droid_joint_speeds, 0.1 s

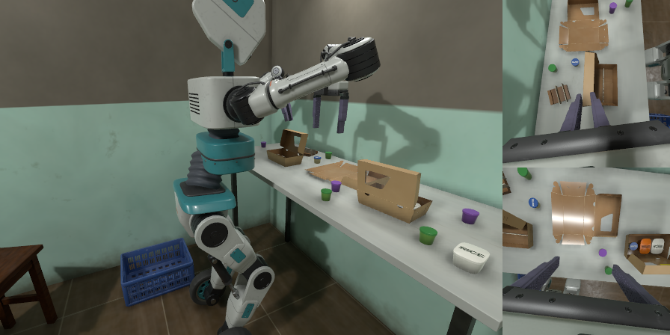R joints 120 45 -96 109 -65 97 -116, 398 -188 234, 0 0 -100, 0 -100 0, 128. L joints 77 50 -48 95 97 -104 -31, 485 225 216, 7 -36 -93, -97 -23 1, 20. Torso joints 308. Base. Camera -257 -946 390, 38 87 -31, 91 -41 -1

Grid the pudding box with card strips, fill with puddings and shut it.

[0.00, 0.00, 0.00, 0.00, 0.00, 0.00, 0.00, 0.00, 0.12, -0.46, -0.29, -0.82, -0.55, 0.02, -0.28, 0.84, -0.001, 0.000, 0.000, 0.00]
